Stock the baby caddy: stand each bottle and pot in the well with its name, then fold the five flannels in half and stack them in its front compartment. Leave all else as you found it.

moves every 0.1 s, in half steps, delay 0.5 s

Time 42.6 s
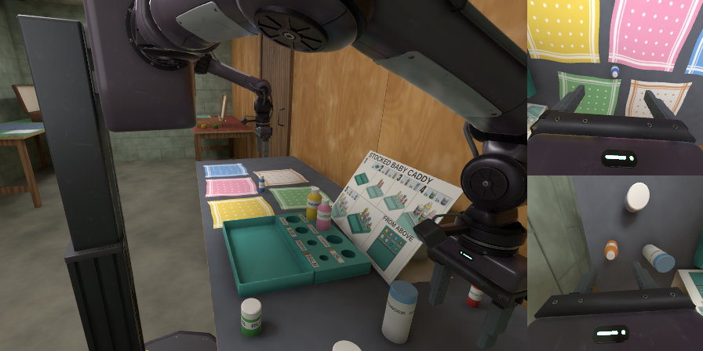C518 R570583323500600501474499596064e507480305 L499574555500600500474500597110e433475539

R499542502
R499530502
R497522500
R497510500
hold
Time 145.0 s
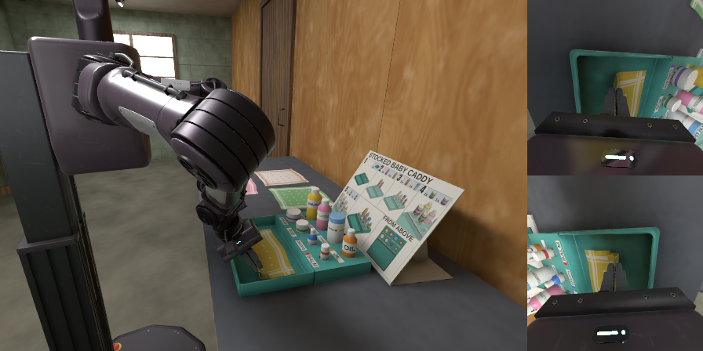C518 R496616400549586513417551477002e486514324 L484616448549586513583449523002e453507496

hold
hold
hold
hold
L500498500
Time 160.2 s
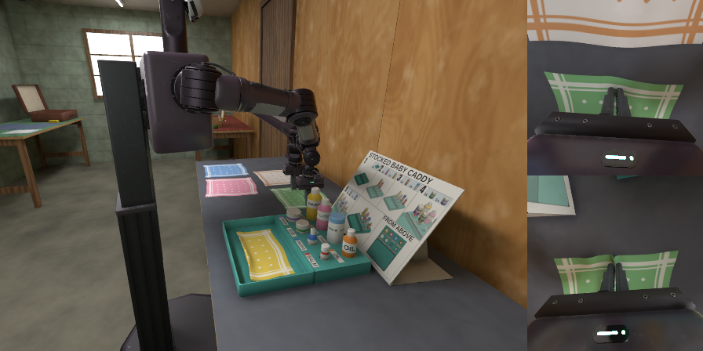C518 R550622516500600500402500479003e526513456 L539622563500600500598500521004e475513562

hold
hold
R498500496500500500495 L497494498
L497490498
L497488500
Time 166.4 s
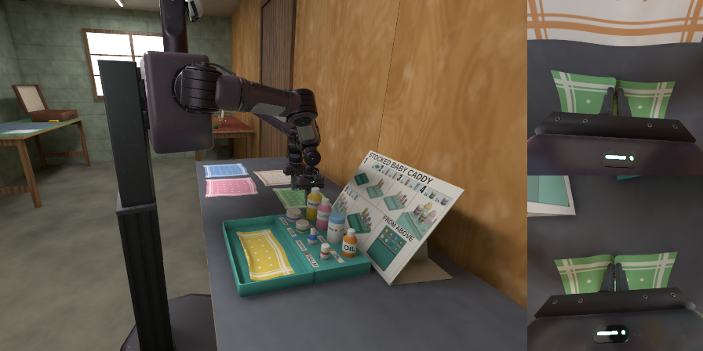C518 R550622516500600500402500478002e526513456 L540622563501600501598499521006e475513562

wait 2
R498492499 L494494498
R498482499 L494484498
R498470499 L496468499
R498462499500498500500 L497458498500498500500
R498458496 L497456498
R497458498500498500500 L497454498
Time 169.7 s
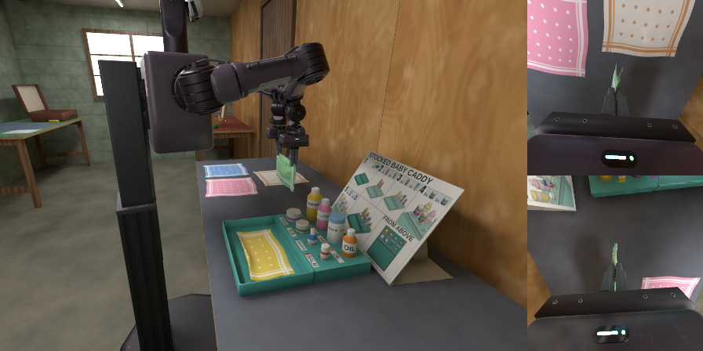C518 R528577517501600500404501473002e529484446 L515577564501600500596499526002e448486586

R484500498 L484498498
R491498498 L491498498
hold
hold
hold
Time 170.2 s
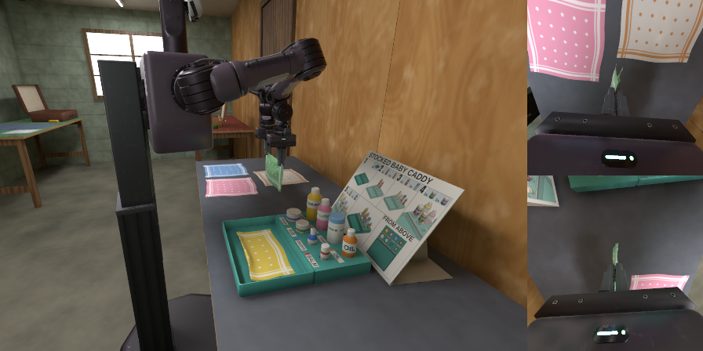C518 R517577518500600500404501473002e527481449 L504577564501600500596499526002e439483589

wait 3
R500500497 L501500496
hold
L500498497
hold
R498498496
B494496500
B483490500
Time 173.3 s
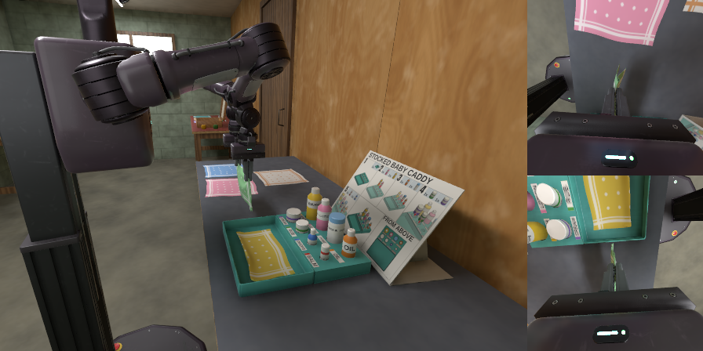C518 R486578471500600500404500473002e497481402 L473577518500600500596500527002e407483542

hold
hold
hold
hold
hold
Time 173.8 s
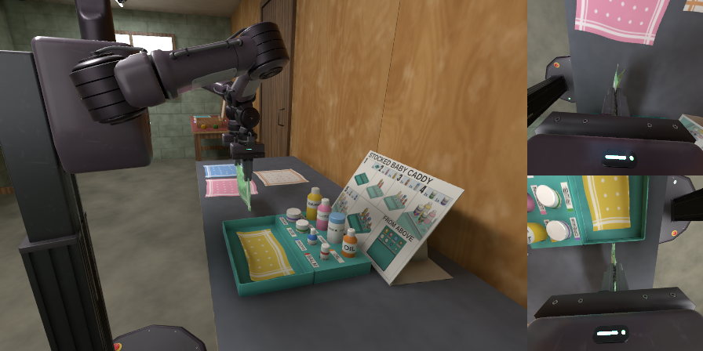C518 R486578471500600500404500473002e497481402 L473578518500600500596500527002e407483542

hold
hold
hold
hold
hold
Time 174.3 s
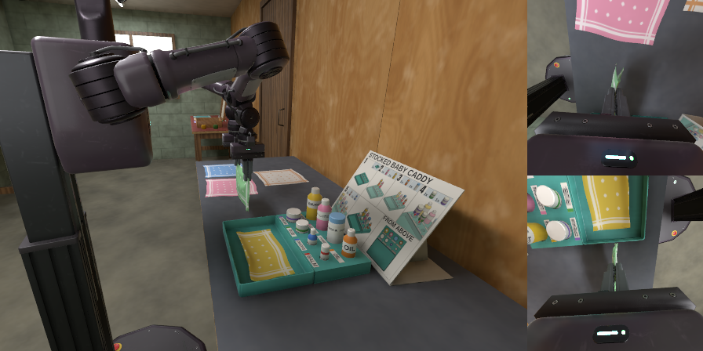C518 R486578471500600500404500473002e497481402 L473577517501600500596500527002e407483542

hold
hold
hold
hold
hold
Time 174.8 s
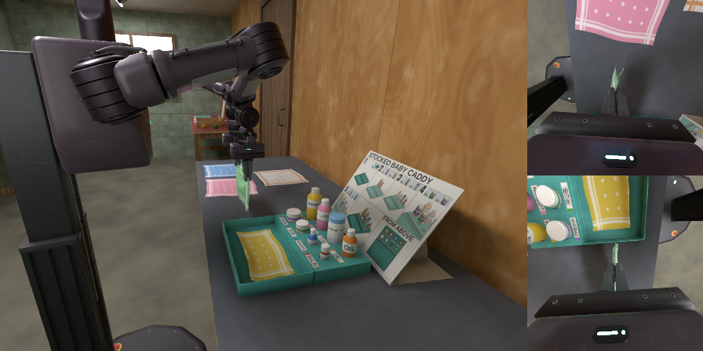C518 R486578471500600500404500473002e497481402 L473577517501600500596500527002e407483542

hold
hold
hold
hold
hold
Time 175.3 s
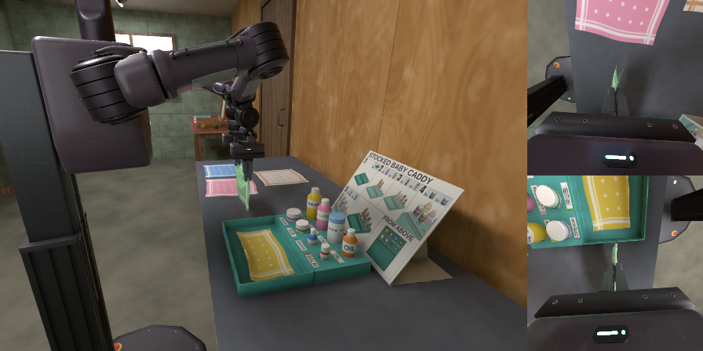C518 R486578471500600500404500473002e497481402 L473577517501600500596500527002e407483542

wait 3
R503498490 L503498490
R508498481 L508498481
R514498470 L512498472
R517498465 L517498465
R521498458 L521498458
R523500452 L522498453
R527500447 L525498449
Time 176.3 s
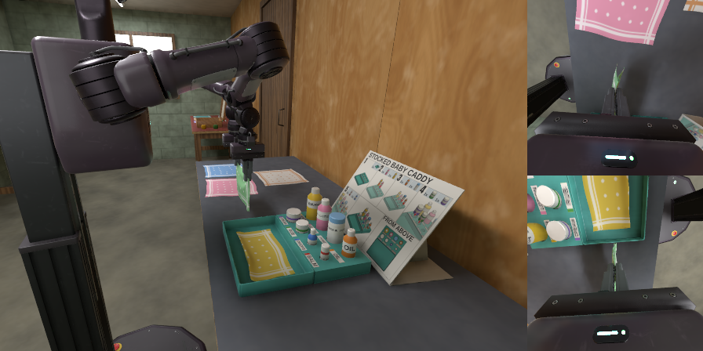C518 R486577470500600500404500473002e498481400 L473577516501600500596500527002e409483542

R529498444 L529498444
R529498441e507492449 L529498441e550498466
R529500441 L529500441e549496464
R529498441 L530498442
R529498441 L527498443
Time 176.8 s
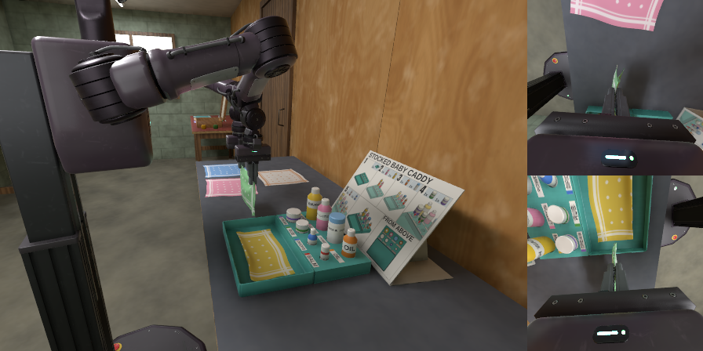C518 R492578459500600500404500473002e501481389 L479577506500600500596500527002e418483537

R529500441 L529498444
R530500442 L529498444
R529498444 L527498443
R529498444e493498454 L528498446
R527498443e492500453 L528498446
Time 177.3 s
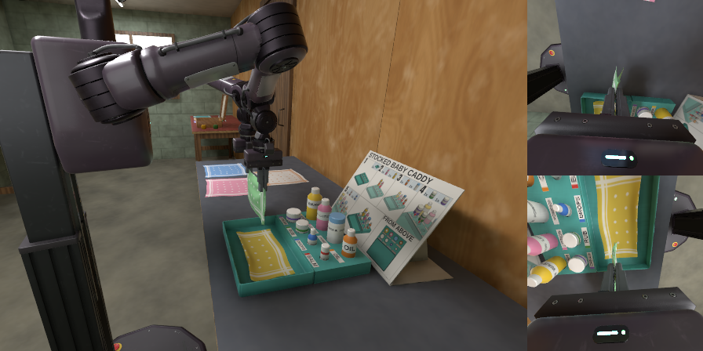C518 R501577444500600500404500473002e503479373 L488577490500600500596500527002e431483528

R527498443e490502454 L527498443e536492445
R529500444e489502459 L526500444e533484439
R527500447e490504461 L528498448e529492444
R523498452e490504467 L524498453
R519498459 L519498459
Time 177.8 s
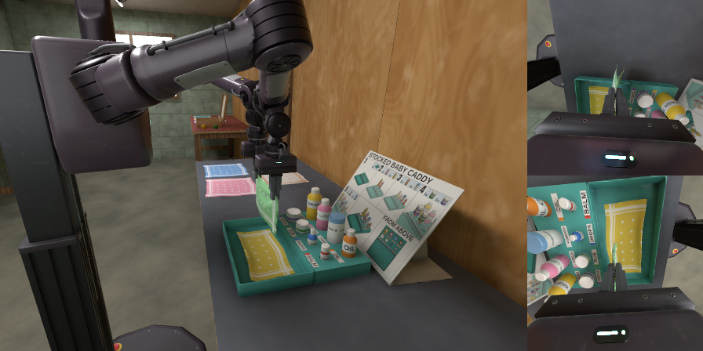C518 R510578428500600500404500473002e501480358 L496577475500600500596500527002e441484516

R516498467 L515498468
R513496474 L513498474
R508498481 L508498481
R506498487 L504498488
R501498493 L501498496
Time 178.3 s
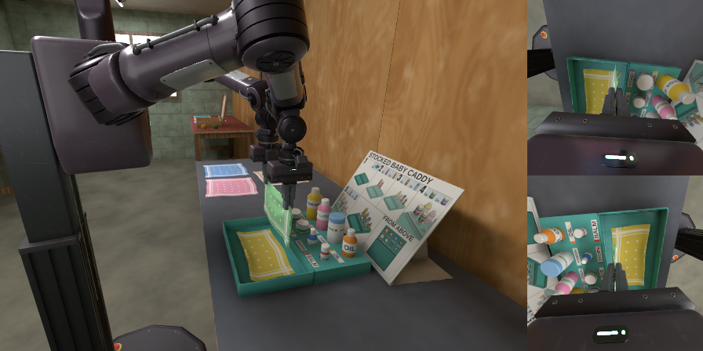C518 R518578413500600500404500473002e498480346 L504577460500600500596500527002e449483502

hold
L497500500
hold
hold
hold
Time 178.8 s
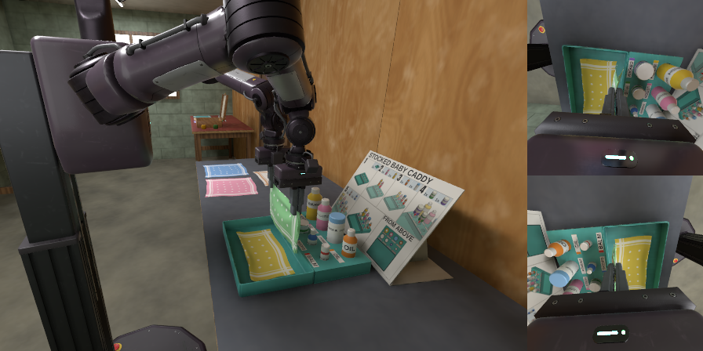C518 R521578407500600500404500473002e496481342 L508577454500600500596500527002e451484497

R496498502 L495498503
R496498505 L493498505
hold
hold
hold
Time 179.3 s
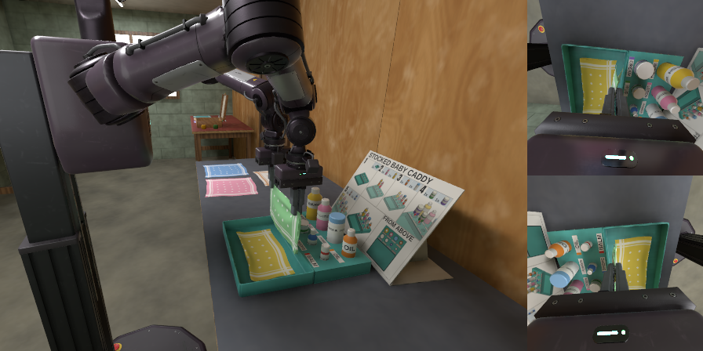C518 R521578407500600500404500473002e496481342 L508577454500600500596500527002e451484497

hold
hold
hold
hold
R497508500 L499508502
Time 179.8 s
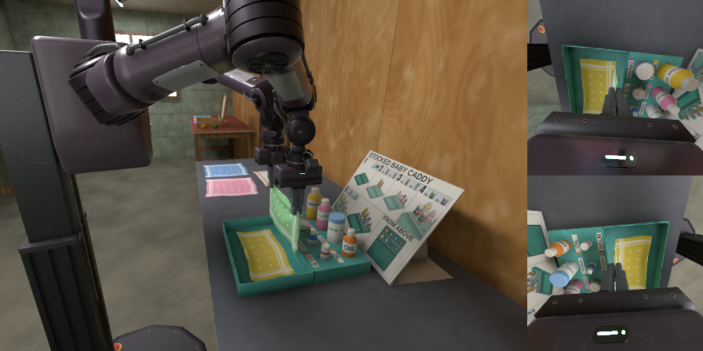C518 R521578408500600500404500473002e497481343 L508577455500600500596500527002e451484498

R500518500 L499518502
R502526501 L502526501
R503530502 L503530502
R502534501 L500534503
R499532502501500496500 L498534503501500496500
R494528501502502491500e504526495 L496530502502500491500
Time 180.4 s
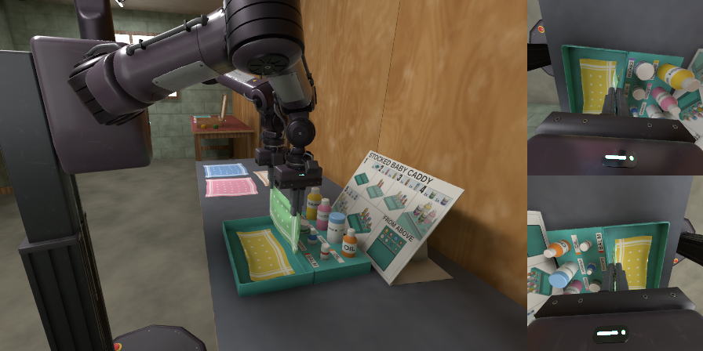C518 R521580407500600500404500473002e497482343 L508579455500600500596500527002e451485497

R490526500503500490500e501530488 L492526501503500490500
R487524497504500488500e498528486 L487522497503500487500
R484520498504500485500e495528478 L482520496504500485500
R480516497504500485500 L478518495503500487500
R477512494503500487500 L475514496503500487500
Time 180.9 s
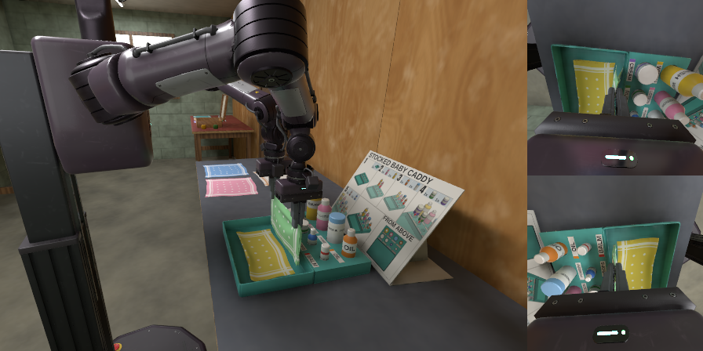C518 R522589408503600501404503473002e499487344 L509589455503600501596497527002e452490497

R477512494503500487500 L475512496503500487500e498498506
R475514496504500488500 L475514496503500487500
R475514496504500488500 L478514495504500488500
R477514494503500487500e492522484 L477514494504500488500
R477514494503500490500e491526483 L477514494503500490500
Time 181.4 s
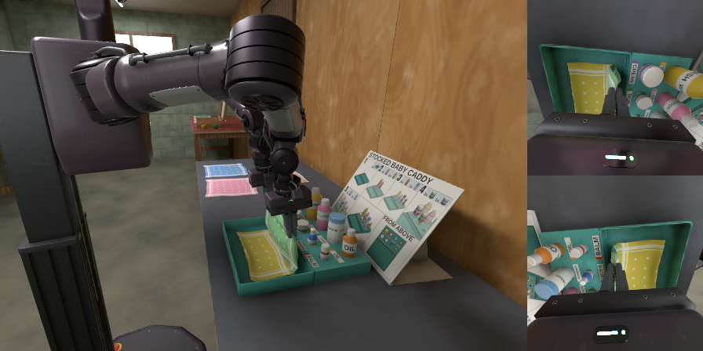C518 R518595407515599504405515473002e497493338 L504594454515599504595484526002e451492502

R477516494503500490500e493522487 L477516494502500491500
R477516494503500490500 L477516497502500491500
R478514495502500491500 L477516497503500490500
R477516494502500491500 L478516495503500490500
R478516495503500490500e494520488 L478516495503500490500
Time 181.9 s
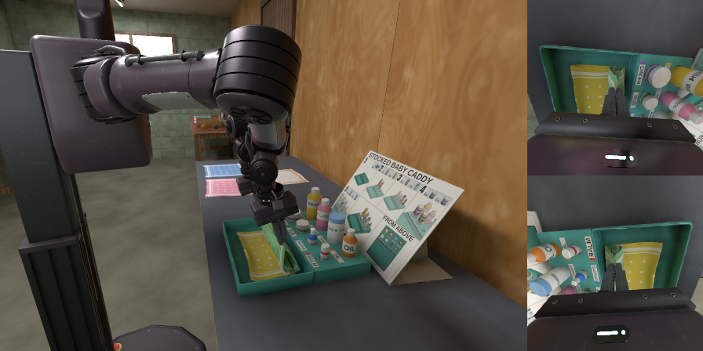C518 R512599405525596507407527474002e495498334 L498599452526596507593473526002e450492503

R478516495503500490500e490526487 L478518495503500490500
R478518495503500490500e493520489 L478518495503500490500
R478518495503500490500e491518493 L478518495503500490500
R478518495503500490500e487522487 L478518495502500491500
R480518497503500490500e486524486 L481518495502500491500
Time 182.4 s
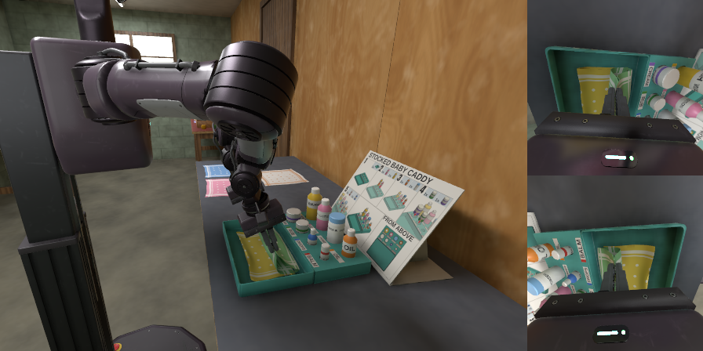C518 R506604403534594510410535475002e493502331 L493604451535593510590464525002e451496502

R481518498503500490500e486522489 L482520496503500490500
R481520498502498491500e487520487 L480520497503500490500
R481520495502498491500e481520485 L480520497502500491500
R481520495503500492500e481518482 L480520497501500493500
R482518496503500492500e487514490 L482518496501500493500
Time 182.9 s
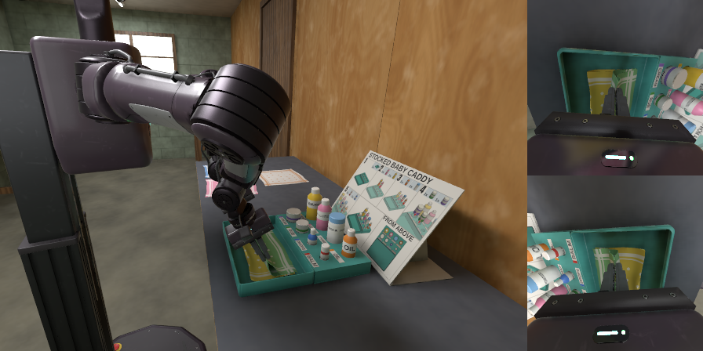C518 R501609402543590512414544476002e490508327 L488609449543590512586456524002e452500499

R486514499e494512495 L485516496e499522494
R490508500501500496500e496510499 L490510497501500496500e500524500
R494504501 L494504501e496516502
L496500502
hold
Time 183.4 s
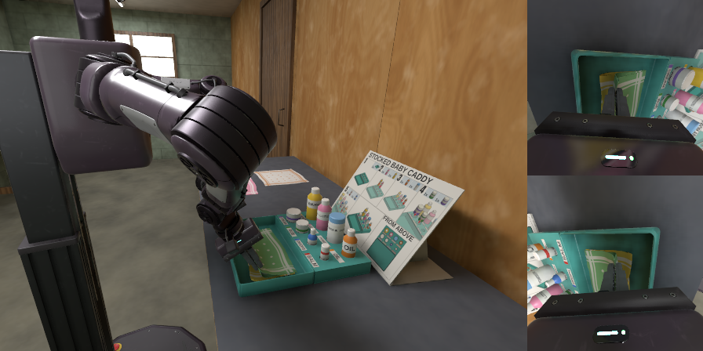C518 R496615400549586514417551477002e486513324 L483615448550586513583449523002e453505496

hold
R497498500500500500512 L497498500500500500512
hold
hold
hold
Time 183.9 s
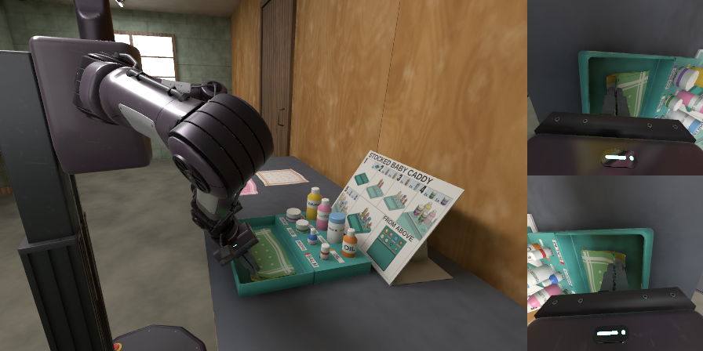C518 R495617400550585514418552477002e486515324 L482617448551585514582447523002e453508496

hold
hold
hold
hold
R491492498 L493492499
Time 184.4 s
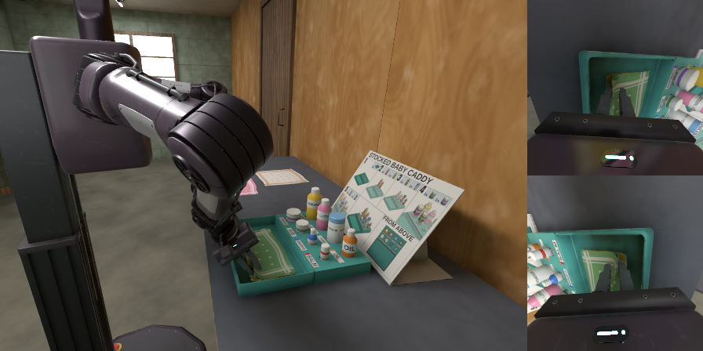C518 R495617400550585514418552477014e486515324 L482616448551585514582447523014e453508496

R487484497e485500483 L488484499
R487480497 L487480497
R485480496 L487480497
R488480496 L488480499
R487478497500500500503 L488478499500500500503
R487472497 L487472497
R485468496500500500506 L484466498500500500507
R484460498 L483460499
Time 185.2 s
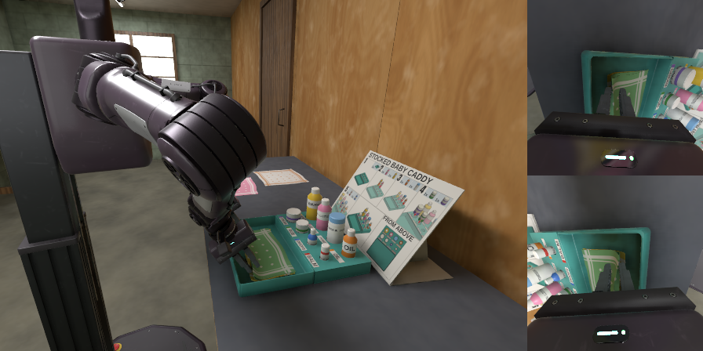C518 R493613400550585514418552477014e483514320 L480613447551585514582447523014e453507497

R480454499 L483454499e500472497
R479462504500500500506e511500509 L485458503502500501512e500472500
R485476509499500502500e539518538 L490470510
R494482513498500503500e551534555 L494482518500500503500
R498486516498502503500e550538563 L495486519498500503500
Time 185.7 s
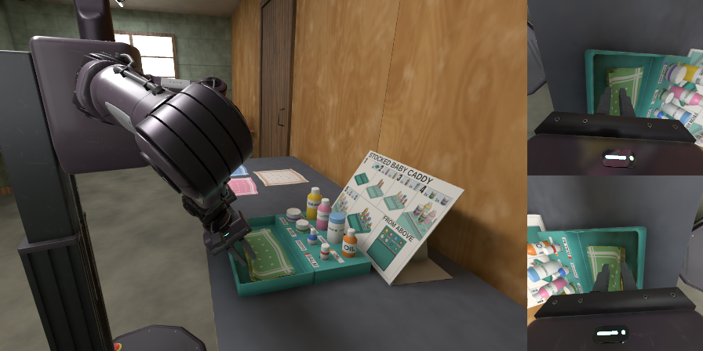C518 R490606399550585514418552477020e479511316 L477606446551585513582448523014e453504498

R495486519499502504500e549520570 L494486518498500503500
R492486519499502504500e557492576 L494484518500500503500
R494486518e559468583 L494484518500500503500
R495486516498500503500e550448578 L492486517499502504500
R495486532495502506504e549446593 L494486536498502509504
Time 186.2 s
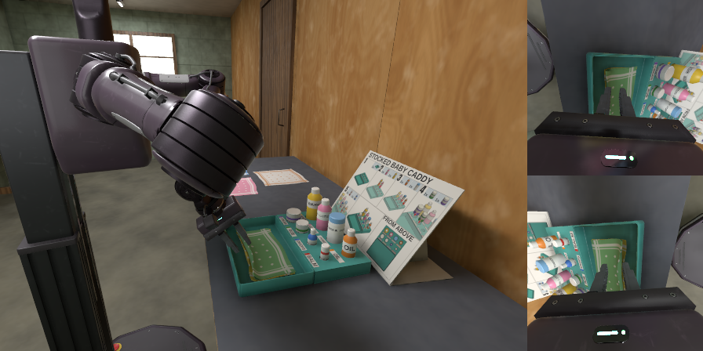C518 R487597401549586515417551476026e487517326 L474597449549586514583449523026e451498501

R495484565494504513500e545442617 L497484569497502513500
R492484593494502518507e533432626 L498484593495502516508
R490482599495502519500e516428612 L496486599494502518500
R489482598495502519504e502428594 L497484597495502519503
R491484592495502519500e491430585 L495484593497502520500
